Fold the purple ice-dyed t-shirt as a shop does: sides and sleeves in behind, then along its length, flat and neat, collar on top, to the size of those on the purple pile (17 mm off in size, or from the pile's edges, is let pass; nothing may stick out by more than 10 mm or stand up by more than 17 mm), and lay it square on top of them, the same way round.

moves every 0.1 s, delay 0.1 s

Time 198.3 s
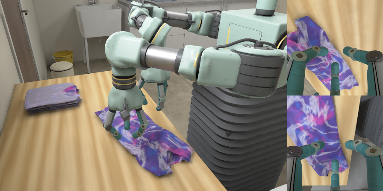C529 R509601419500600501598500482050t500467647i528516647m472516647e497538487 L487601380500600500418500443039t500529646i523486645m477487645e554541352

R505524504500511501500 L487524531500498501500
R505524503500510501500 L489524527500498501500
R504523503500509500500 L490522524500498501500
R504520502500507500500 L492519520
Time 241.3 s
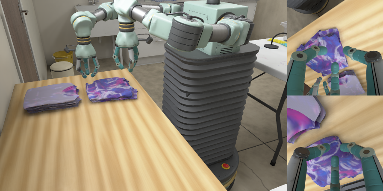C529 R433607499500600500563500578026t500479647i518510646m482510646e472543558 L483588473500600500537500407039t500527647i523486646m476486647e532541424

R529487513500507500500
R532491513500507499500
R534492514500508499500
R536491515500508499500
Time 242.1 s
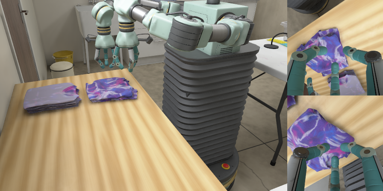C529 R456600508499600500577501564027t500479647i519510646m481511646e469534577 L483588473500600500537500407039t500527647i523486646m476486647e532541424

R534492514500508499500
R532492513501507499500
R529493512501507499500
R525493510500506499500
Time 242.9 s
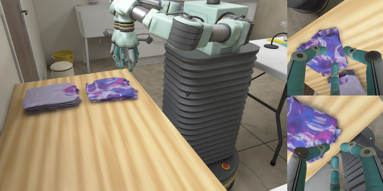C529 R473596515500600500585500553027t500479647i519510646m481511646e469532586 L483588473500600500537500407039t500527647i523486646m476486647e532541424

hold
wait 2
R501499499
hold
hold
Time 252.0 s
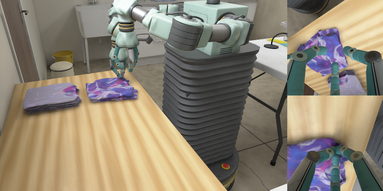C529 R468617517500600500599500488000t500496647i505504648m489507645e466549587 L483588473500600500537500407039t500527647i523486646m476486647e532541424

R501482500
R501487500
R501493501
hold
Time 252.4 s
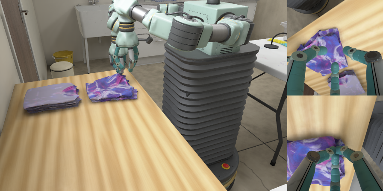C529 R468612517500600500599500488000t500496647i505504648m489507645e467546587 L483588473500600500537500407039t500527647i523486646m476486647e532541424

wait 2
R497496500500498501500 L501500504500502500500t500504500i504498500m497498500
R493493500500496501500 L500502508500504500500
R489489500500495500500 L500504512500506500500
R487488500500495500500 L500505513500507500500
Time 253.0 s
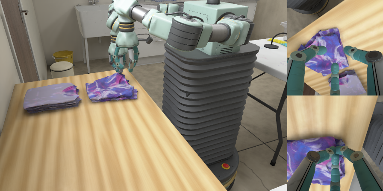C529 R467611517500600500600500490000t500496647i505504648m489507645e467545587 L483588474500600500535500406044t500530647i526485646m474485647e531542424

R485486500500494500500 L500506515500508500500
R484485499500493500500 L499506516500509500500
R482484499500493500500 L499507518500509500500
R481483500500492500500 L499507519500510500500
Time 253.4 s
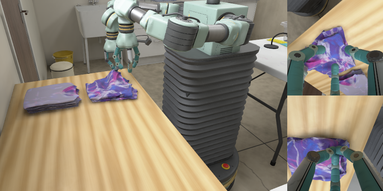C529 R462607517500600500600500497000t500496647i505504648m489507645e467542587 L482591479500600500526500403046t500531647i527484646m473484647e529543427

R480482500500492501500 L499507519500510500500
R480482500500492501500 L499507519500510500500
R480482500500492501500 L499507519500510500500
R480482499500492500500 L500507520500510500500
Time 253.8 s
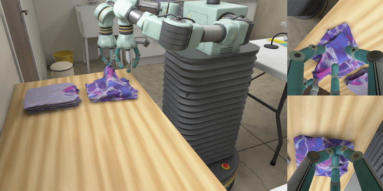C529 R454602517500600500600500507000t500496647i505504648m489507645e468537586 L481594485501600500514500401046t500531647i527484646m473484647e525544431

R480482499500492500500 L500507520500511501500
R481482499500492500500 L499507519501510501500
R482483500500493501500 L499507518501510500500
R482484500500493501500 L499507517500509500500
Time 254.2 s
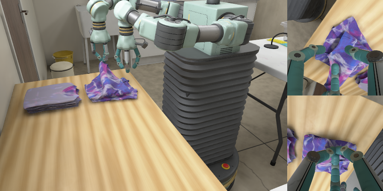C529 R447596516500600500599500517000t500496647i505504648m489507645e469534584 L481597492500600500501500400046t500531647i527484646m473484647e522545435

R484485499500493501500 L500506516500509500500
R485486500500494500500 L500505514500508501500
R488488500500495500500 L500504512500507500500
R489490500500496500500 L500503510500505500500
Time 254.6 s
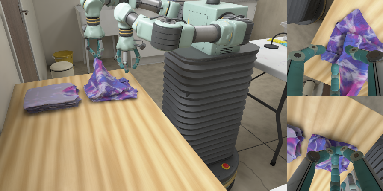C529 R441591516500600500597500525000t500496647i505504648m489507645e470531581 L480599498500600500490500400046t500531647i527484646m473484647e519547440

R494493499500497501500 L500502507500503500500
hold
hold
hold
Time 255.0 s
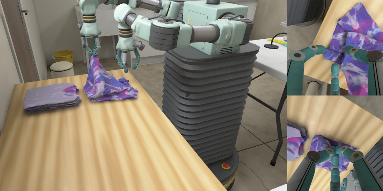C529 R437588516499600500596501529000t500496647i505504648m489507645e470529579 L480601501500600500486500401046t500531647i527484646m473484647e518547442

R501498501500500500500
hold
hold
R502499500 L502499499
hold
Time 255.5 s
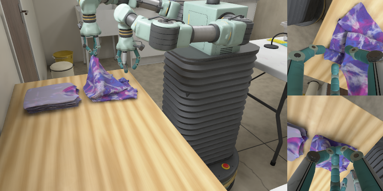C529 R437588516499600500596501529000t500496647i505504648m489507645e470529579 L480601501500600500486500401046t500531647i527484646m473484647e518547442

hold
hold
hold
R501498500 L499500507500497500500t500496500i497502500m504503500
R500497500500499500500 L496502514500494500500t500495500i496502500m505503500
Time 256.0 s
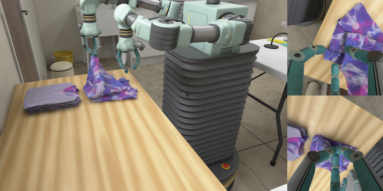C529 R437588516499600500596501529000t500496647i505504648m489507645e470529579 L480601500500600500486500401046t500531647i527484646m473484647e518547441

R499496499 L495506520500492500500t500495500i496502500
R499495499500498500500 L494510520500491500500t500495500i496502500m505503500
R499495499 L495513519500491500500t500496500i496503500
R499494499500498500500 L495516518500492501500t500497499i497502499m504502498
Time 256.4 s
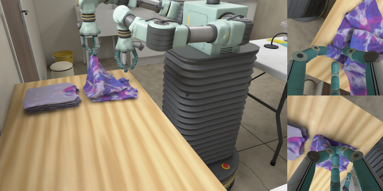C529 R437587516499600500595501530000t500496647i505504648m489507645e470529578 L478603507501600500495500400034t500525647i523487646m479488647e515549446

R498494499 L496518516500493501500t500491497i489507496m512507495
R498494498500498500500 L497519515500493501500t500499500i499501500m500499500
R498494498 L497519513500494500500m497499501
R498494498500498500500 L498518512500495500500t500504502
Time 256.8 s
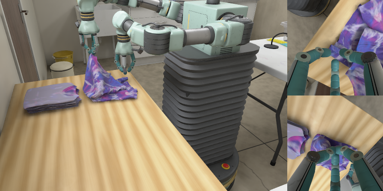C529 R436586515500600500595500532000t500496647i505504648m489507645e471528577 L476610512500600500505500400022t500520645i517491645m485491645e513554452

R498493499 L498516509500496500500
R498493499500498500500 L499513508500496500500m499499501
R498494499 L499509505
R498494498500498500500 L500507504500498501500
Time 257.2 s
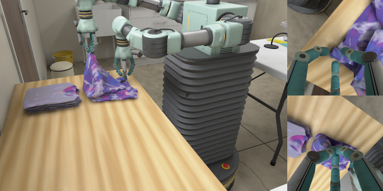C529 R434584515500600500594500534000t500496647i505504648m489507645e471527576 L475616516501600500510500400029t500523647i520489646m480489646e511559456

R499495498 L501508502
R499495498500498500500 L502510501
R500496499 L501510499
R499496499 L501508499
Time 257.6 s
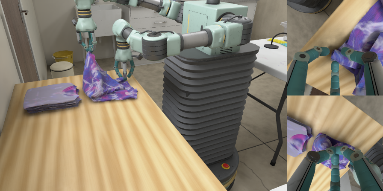C529 R433583514500600500593500536000t500496647i505504648m489507645e472526574 L475619517500600500511500401029t500523647i520489646m480488647e511561457

L501505499
hold
R502498500
hold
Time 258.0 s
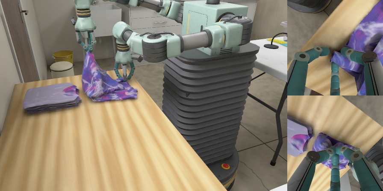C529 R433582514500600500593500537000t500496647i505504648m489507645e472526573 L474622517500600500511500401029t500523647i520489646m480488647e511563457

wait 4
L501499500
L501500500
L501501500
hold
L501501500
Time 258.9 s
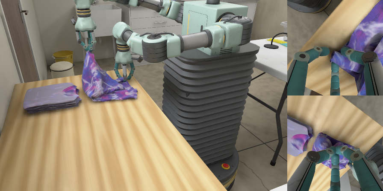C529 R433582514500600500593500537000t500496647i505504648m489507645e472526573 L474622517500600500511500401029t500523647i520489646m480489647e511563457

L501501500
L501502500
hold
L502501499
L502501499
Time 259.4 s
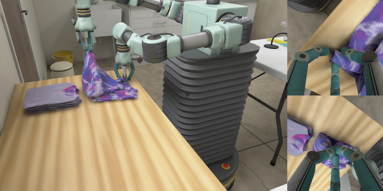C529 R433582514500600500593500537000t500496647i505504648m489507645e472526573 L474623517500600500511500401029t500523647i520489646m481489646e511564457

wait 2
L501493500
L501487499500499499500m499499500
L501482497500496499500
L500481494500492499500
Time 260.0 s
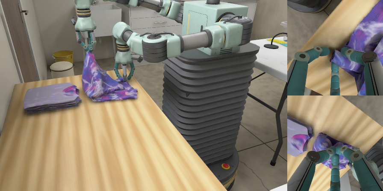C529 R433582514500600500593500537000t500496647i505504648m489507645e472526573 L474621517500600500511500401029t500523647i520489646m480489647e511563457

L499484489500486500500
L497489484500483500500
L497496480500481500500m500501500
L496501478500481500500
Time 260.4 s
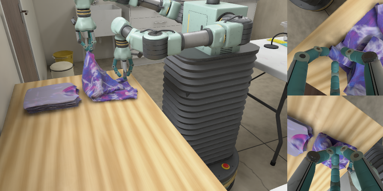C529 R433582514500600500593500537000t500496647i505504648m489507645e472526573 L474616513500600500525500403029t500523647i520489646m480488646e512560455

L497504483500482500500
L498507489500484500500
L500509495500490500500
L501511498
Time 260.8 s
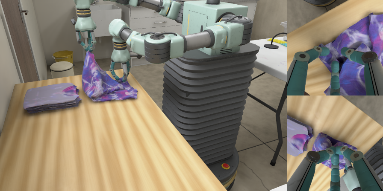C529 R433582514500600500593500537000t500496647i505504648m489507645e472526573 L472617507501600500546500411029t500523647i520489646m480489646e513562451

L501510500
L501509500
L501506500
hold
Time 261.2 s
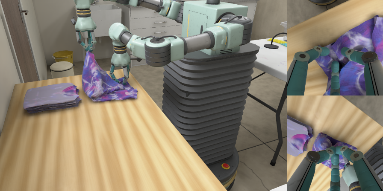C529 R433582514500600500593500537000t500496647i505504648m489507645e472526573 L472621507501600500549500413029t500523647i520489646m480489646e514565450

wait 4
Lm500499501
L501500500
hold
L502501500
L502501500m500499500
hold
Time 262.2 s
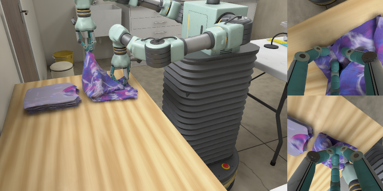C529 R433582514500600500593500537000t500496647i505504648m489507645e472526573 L472622507501600500549500413029t500523647i520489646m480489647e514566450

hold
hold
L501501500
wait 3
L502494499t500506500i505496501m494496501
L503488499t500511499i510494500m490493500
L504482499500504500500m489493500
L505479500500508500500t500505500i505497500m494497500
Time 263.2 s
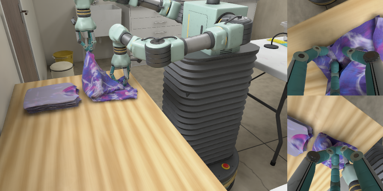C529 R433582514500600500593500537000t500496647i505504648m489507645e472526573 L472621506501600500549500413038t500528647i523486647m477486647e514565450

L506476502499512500500t500500501i501500500m499500500
L506476504499515501500
L505478506500516500500t500499500
L504481507500516500500i499500500m501501500
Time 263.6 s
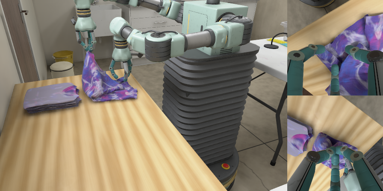C529 R433582514500600500593500537000t500496647i505504648m489507645e472526573 L474614507500600499538499408049t500532647i528484647m472483647e513559450

L503487505500511500500
L502493503500506500500
hold
hold
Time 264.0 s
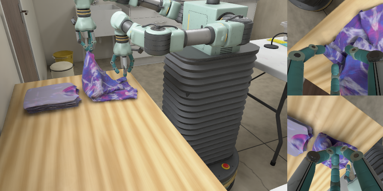C529 R433582514500600500593500537000t500496647i505504648m489507645e472526573 L474609509500600499524499403047t500532647i528484646m472484647e513555451

hold
L502501507500504500500
L502503514500509500500
L501508519500512500500
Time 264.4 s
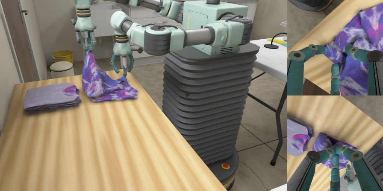C529 R433582514500600500593500537000t500496647i505504648m489507645e472526573 L474609509500600500523500403047t500532647i527484646m472484647e513555451

L501511519500511501500
L501513516501510501500
L501513513501508501500
L501511509501506500500
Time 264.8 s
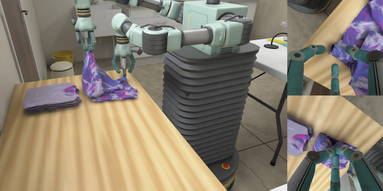C529 R433582514500600500593500537000t500496647i505504648m489507645e472526573 L474613516500600500509500400047t500532647i527484646m472484647e511556456

L501508506500504500500
L501508503
L501511501
L502512500
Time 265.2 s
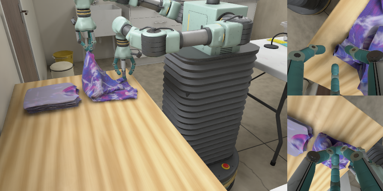C529 R433582514500600500593500537000t500496647i505504648m489507645e472526573 L474617519500600500503500400047t500532647i527484646m472484647e510559458

L502511499
L501507499
L501505499
hold
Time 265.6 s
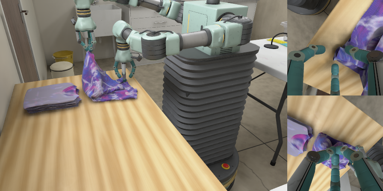C529 R433582514500600500593500537000t500496647i505504648m489507645e472526573 L474621519500600500503500400047t500532647i527484646m472484647e510562458

hold
hold
L501499500t500496500i497502500m503502500
L500499499t500495500i496502500m504502500
Lt500495500i496502500m504502500
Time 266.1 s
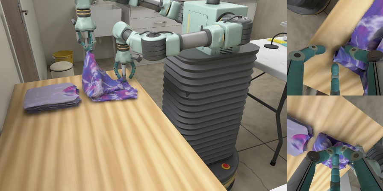C529 R433582514500600500593500537000t500496647i505504648m489507645e472526573 L474622519500600500503500400046t500531647i527484646m473484647e511562458

L500499499t500495500i496502500m504502500
L500499499t500495500i496502500m504503500
Lt500495500i496503500m504503500
L500498499t500495500i496503500m504503500
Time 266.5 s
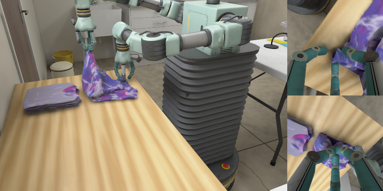C529 R433582514500600500593500537000t500496647i505504648m489507645e472526573 L474622518500600500503500400034t500524647i522487646m478487647e511562458

L500498499t500495500i496503500m504502500
L499498499t500495500i496502500m504502500
L499499499t500495500i496502500m504502500
Lt500495500i496502500m504502500
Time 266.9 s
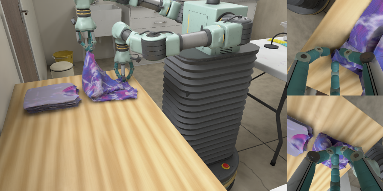C529 R433582514500600500593500537000t500496647i505504648m489507645e472526573 L473622518500600500503500400023t500518647i518490647m482490647e511562458

L500499498t500495500i496502500m504503500
Lt500495500i496502500m505503500
L500499498t500495500i496503500m505503500
L500499499t500494500i495503500m505503500
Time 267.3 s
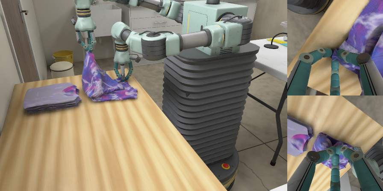C529 R433582514500600500593500537000t500496647i505504648m489507645e472526573 L473622518500600500503500400014t500513647i514492647m486492647e511562458

L500499499t500494500i495503500m506504499
Lt500493499i495503499m507504498
Lt500496498i494504499m507505498
Lt500497498i494504499m503503498
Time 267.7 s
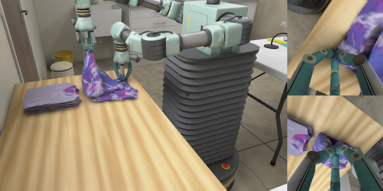C529 R433582514500600500593500537000t500496647i505504648m489507645e472526573 L472622517500600500503500400007t500509648i510494648m488492649e511562458

Li493505499
Lt500492496i493505495m509506495
Lt500484492i483510488m519512488
Lt500477486i474515479m528517480
Lt500475485i472517477m529518477
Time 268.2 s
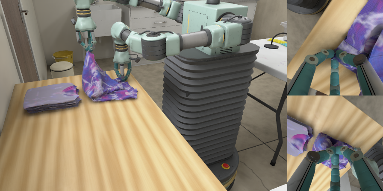C529 R433582514500600500593500537000t500496647i505504648m489507645e472526573 L472622517500600500503500400004t500508647i508494648m490492648e511562458

Lt500476485
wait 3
R502497501500499500500 L501495499500501500500
R503495502501498500500 L501491499500503500500
R504493503501497500500 L502487499500504500500
R505493504500497501500 L502486500500504500500
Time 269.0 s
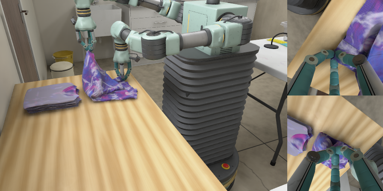C529 R433581514500600500593500538000t500496647i505504648m489507645e472526573 L472621517500600500501500400003t500508647i508494648m491492647e511561458

R505492504500497501500 L503485499500504500500
R504491505500497500500 L503484499500504500500
R504490505500497500500 L503482498500504500500
R505490505500497500500 L503481497500504500500
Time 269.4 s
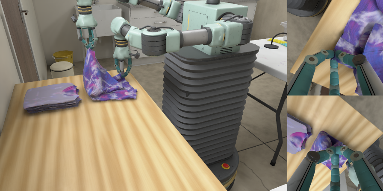C529 R434579516500600500591500541000t500496647i505504648m489507645e472524575 L473616517500600500496500400003t500508647i508494648m491492647e510558458

R506490506500497500500 L503480496500504500500
R507489506500497500500 L504479495500505500500
R507488507500496500500 L504477494500505500500
R507486508500496500500 L505476492500506500500
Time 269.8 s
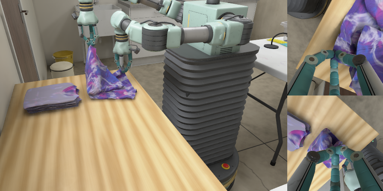C529 R435576518500600500589500545000t500496647i505504648m489507645e473522578 L473609516500600500491500400003t500508647i508494648m491492647e511553457

R508485509500496500500 L506473490500508500500
R508484510500496500500 L507472487500511500500
R510482511500495500500 L508469484500514500500
R510481511500495500500 L509468482500516500500
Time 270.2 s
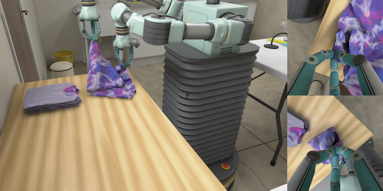C529 R437571521500600500587500549000t500496647i505504648m489507645e474519581 L475600512500600500480500402003t500508647i508494648m491492647e512546453

R511479512500494500500 L510467479500518500500
R512479513501494500500 L510466476500518500500
R512478513501494500500 L510464472500519500500
R513478513500494500500 L511462470500519500500
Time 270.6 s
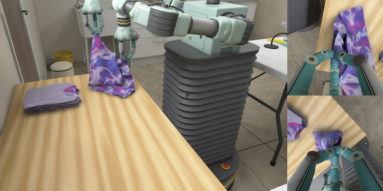C529 R441564526500600500583500555000t500496647i505504648m489507645e476514586 L478589505500600500460500408003t500508647i508494648m491493647e516537447

R513477513500495500500 L511462467500519499500
R513477513500495500500 L511462465500519499500
R512476513500494500500 L511462462500520500500
R512477512500494500500 L510462460500522500500
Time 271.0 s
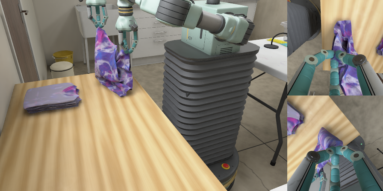C529 R445557530500600500580500561000t500496647i505504648m489507645e478509591 L481576493500600500440500420003t500508647i508494648m491493647e524527439

R511477512500494500500 L510462459500523500500
R512478510500494500500 L510463459500523500500
R510479510500494500500 L509464460500522500500
R510480509500494500500 L508465461499522500500
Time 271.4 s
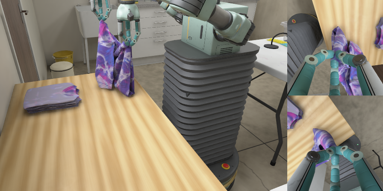C529 R448549534500600500575500566000t500496647i505504648m489506645e481505595 L485563479500600500420500439003t500508647i508494648m491493647e534517432

R509481508500495500500 L507467463499522500500
R508482508500495500500 L507469465500522500500
R507483507500495500500 L506471468500520500500
R506484506500495500500 L506473472500519500500
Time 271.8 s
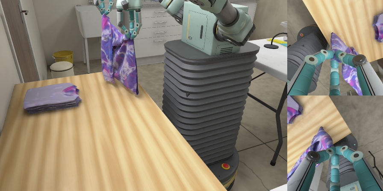C529 R451543537500600500570500571000t500496647i505504648m489506645e484501597 L487552466500600500407500462003t500508647i508494648m491493647e543509428

R506486504 L505475476499517500500
R505487503501497500500m524486483 L505478480500515500500
R505488503501497500500 L504479483500514500500
R504489503500497500500 L503481485500513500500
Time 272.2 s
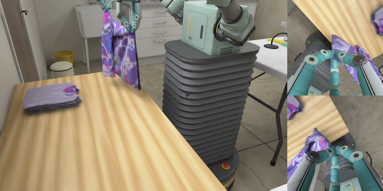C529 R452538539500600500567500574000t500496647i505504648m489506645e487498598 L488543457500600500402500481003t500508647i507493648m491493647e549503427

R504490502 L503482487499513500500
R503491502500498500500 L503484489499512500500
R503492502500498500500 L502485492500511501500
R502492501500497500500 L502487492500511500500
